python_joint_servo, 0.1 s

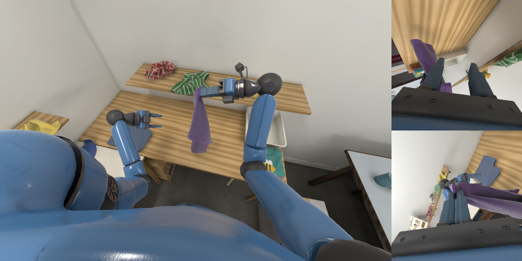R joints -12 37 113 67 -100 -155, 518 88 1372, 3 94 -35, 55 -31 -77, 5. L joints 38 12 112 53 -104 -104, 516 340 1121, 57 -54 -63, 81 21 55, 48. Torso joints 801. Base. Camera 100 17 1716, 56 14 -82, 24 -97 0
right.servo_j([-0.216, 0.640, 1.964, 1.175, -1.754, -2.700])
right.gripper.move(0.005)
left.servo_j([0.667, 0.201, 1.953, 0.922, -1.824, -1.809])
left.gripper.move(0.048)
torso.move(0.801)
base.move(0.000, 0.000, 0.000)

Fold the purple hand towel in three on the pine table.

right.servo_j([-0.270, 0.605, 1.962, 1.117, -1.718, -2.687])
left.servo_j([0.693, 0.144, 1.992, 0.800, -1.799, -1.920])
left.gripper.move(0.044)
